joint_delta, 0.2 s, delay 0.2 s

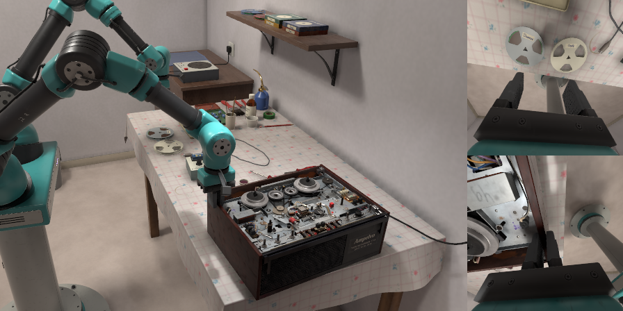R joints 13 38 92 -27 50 -96, 638 -458 150, -2 0 -100, -98 -18 2, 10. L joints -2 31 110 -30 43 32, 588 293 188, 0 0 -100, 12 -99 0, 70. Camera 390 -1438 825, 26 85 -46, 96 -28 2

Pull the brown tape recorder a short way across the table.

R498492514494499512491 L500499501500500500500
